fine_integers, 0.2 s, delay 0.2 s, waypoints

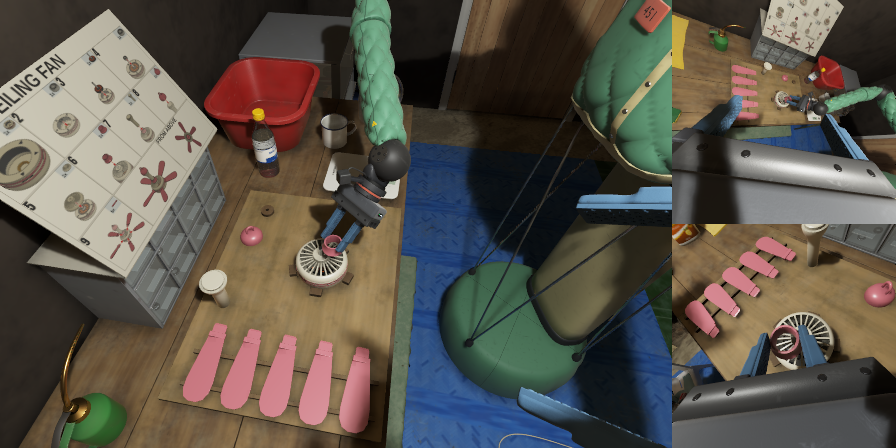R 714 98 134, 60 44 -67, 59 -81 0, 40. L 602 505 598, 52 -61 -60, -49 -79 38, 110. Camera 745 593 792, -5 -63 -77, -100 9 -1
71448,9774,13361,-25286,-8259,-11285,3977,60180,50473,59814,23530,-4480,9375,11000

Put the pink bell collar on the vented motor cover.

73966,8884,13776,-25471,-7949,-11446,19,60140,50495,59813,23533,-4491,9386,11000
